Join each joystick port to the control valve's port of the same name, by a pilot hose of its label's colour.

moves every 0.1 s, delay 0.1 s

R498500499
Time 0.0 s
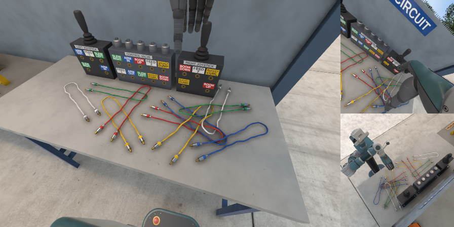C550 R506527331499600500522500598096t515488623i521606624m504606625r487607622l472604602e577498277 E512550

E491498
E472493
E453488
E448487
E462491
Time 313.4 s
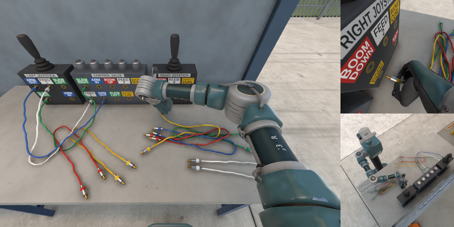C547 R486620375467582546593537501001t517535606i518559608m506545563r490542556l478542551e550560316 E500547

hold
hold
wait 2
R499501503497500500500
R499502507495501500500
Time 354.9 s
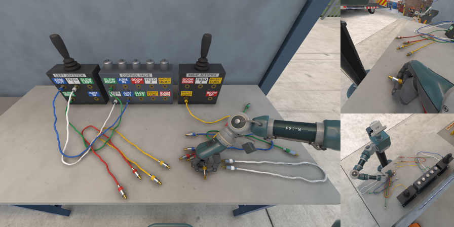C547 R532628295499590456400501503001t518537606i518562607m506544566r490540559l479540554e613550274 E500547

R499498499
R498494498m500501498r499501499l500501499
R498489497
R498483497
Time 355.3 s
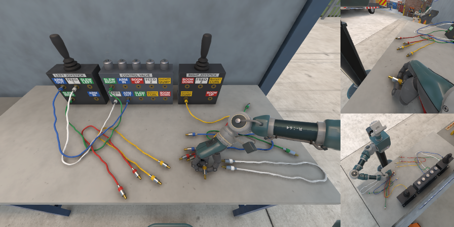C547 R531626295499590456400501503002t518537606i518562607m506544564r490541557l479541552e614550274 E500547

R499476499500499500500r500501499l500501499
R500469502500497499500
R502464508500495497500t501515490i503485492r500501499
R505460516499491494500t502518488i504483490e491478512
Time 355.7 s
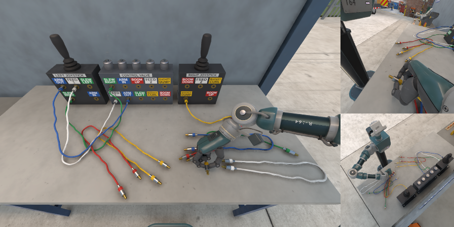C547 R532616296501590456400502501001t519537606i518562607m506545563r490542556l478542551e614547271 E500547

R507459523499487492500t502520486i504481488
R507460528499483490500t503523483i505478486r500501500
R508463530500480491500t503525480i506476483
R509466533501477494500t503526479i506475482
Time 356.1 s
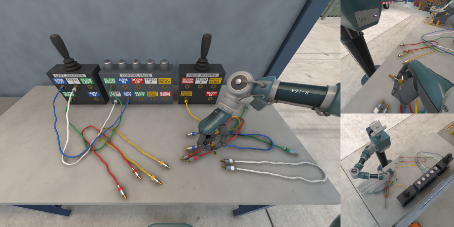C547 R536599306520588457403513481001t519537606i518562607m506545563r490543556l478542551e608537279 E500547

R509471533501475497500
R507476531500473498500
R505480528500471499500
R503483525500470499500
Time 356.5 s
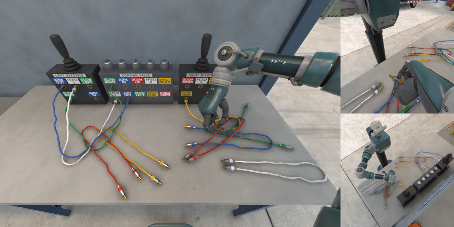C547 R540587320538587468417517447001t519537606i518562607m506545563r490543556l478542551e596531291 E500547

R501485522501470500500
R498488520501470500500e470487517
R496490518500469500500e466478514
R493492518500469499500e465477511
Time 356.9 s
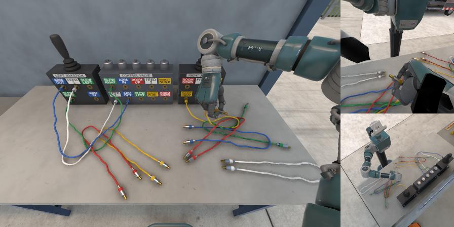C547 R541582330547587488447517417001t519537606i518562607m506545563r490543556l478542551e584528299 E500547

R491495517501469500500e468482509
R489498515500469500500e471485507
R488499513500470500500e475490506
R485500511500470500500e475487503
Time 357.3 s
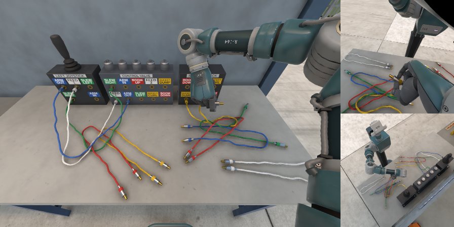C547 R538581338548587509488517402001t519537606i518562607m506545563r490543556l478542551e571520303 E500547

R484500509500469501500e478487501
R482499508501469501500e482491501
R481501507501470500500e487496502
R479501507500470500500e488497502
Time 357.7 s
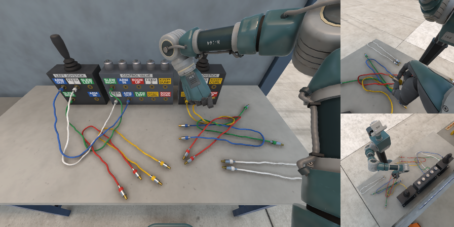C547 R531581344539587530531517407001t519537606i518562607m506545563r490543556l478542551e562515304 E500547

R477501508500470500500e489497501
R475501508500470501500e489497501
R472501508500470501500
R469502508500470501500
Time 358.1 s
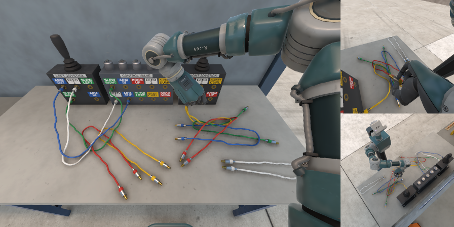C547 R521582348523587543568517429001t519537606i518562607m506545563r490543556l478542551e557513305 E500547

R467506510502472502500
R466512510503473505500
R467517511503473508500e502513506
R469521512503474510500e508518507
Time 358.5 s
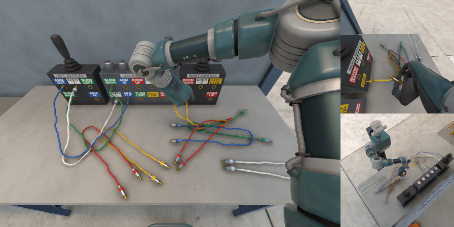C547 R507586353500586551590522463001t519537606i518562607m506545563r490543556l478542551e553514306 E500547

R471524516503477511500e507520508
R471525522502480510500e501521509
R476523527501484507500e497521509
R486518531500490504500e495519508
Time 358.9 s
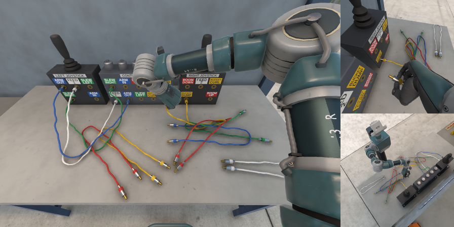C547 R494595361472583549593536494000t518538606i518562608m506545563r490543556l478542551e554521309 E500547

R496512529500495502500e495514506
R502506521
R502502512t503524480i506476482
R501501504t502520484i505479486m500501499r500501499l500500499
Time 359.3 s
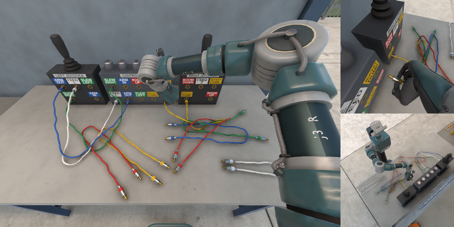C547 R492600372466582546593538500000t519538606i518562608m506545563r490543556l478542551e552527311 E500547

Rt501517487i504482489
R499499499t500514490i503485492
Rt501517488i504483490
Rt502519485i504480487r500499500l500500501
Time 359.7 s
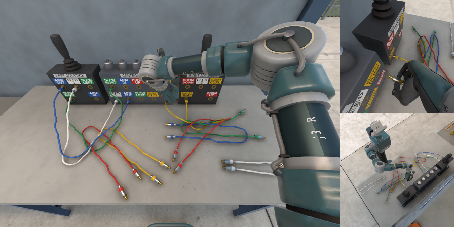C547 R493600373466582547593538500001t518538606i518562608m506546562r490544555l478542550e552528312 E500547

Rt503521484i505479486
Rt503523482i505477484
Rt504525480i506475481
Rm500500501l501500500
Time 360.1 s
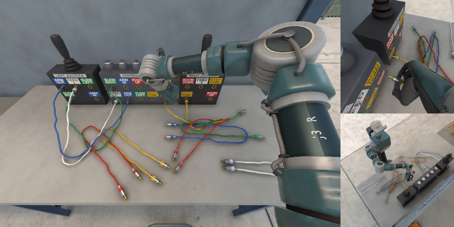C547 R493600373466582547593538500001t517538605i518562608m506546562r490543555l478542551e552528312 E500547

hold
Ri506475482
hold
R498500500499500500500
R497499504498499500500
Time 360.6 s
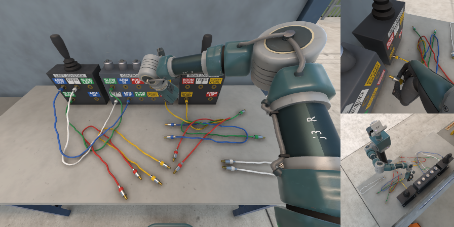C547 R493600373466582547593538500001t517538605i518562607m506546563r490543555l478542551e552528312 E500547

R495499509497498500500t504524481
R494498512496497500500t503521484i505478485m500500499
R495499513496498500500
R497499510
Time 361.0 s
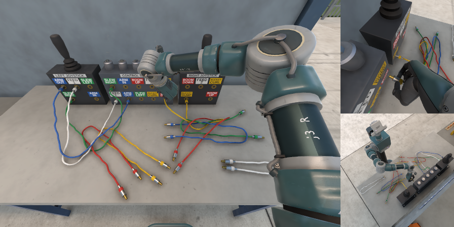C547 R491600377465584541593538501001t517538605i518562607m506546562r490543555l478542551e550529312 E500547

R498499507t503518487i504481488m500500499r499501499l500500499
R498498505t502514491i503485491
R499499504t502512492i503486492
R499500504t502511493i503487493
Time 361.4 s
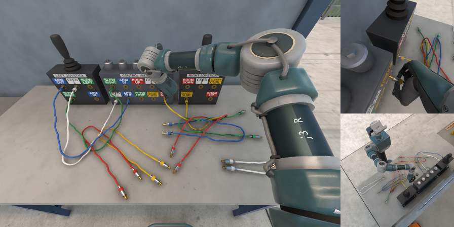C547 R490600380465585540593538501001t517538605i518562607m506546561r490544555l478542550e548531313 E500547

R499500503t502515490i503484490m500500501r500500501l500500501
Rt502512493i501487493
Rt503515491i500484491
R499499501t504518488i500482489
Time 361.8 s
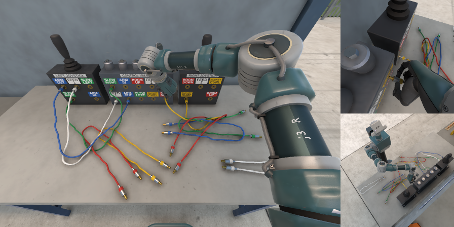C547 R490600381465585540592538501001t516537605i521562607m506546562r490544556l477542551e547531314 E500547

Rt506521486i501480487l501500500
Rt507523482i498479485
Rt508525481i502476483
hold
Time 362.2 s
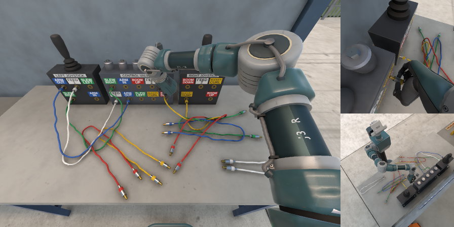C547 R490600381465585540592538501001t516538605i519561607m506546562r490544556l478542551e547531313 E500547

hold
Ri505476482
hold
hold
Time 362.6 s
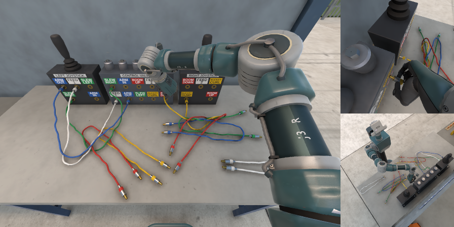C547 R490600381465584540593538501001t517538605i519562607m506546562r490544556l478542551e547531314 E500547

R500499500
R500498500
R500498500
R500497500
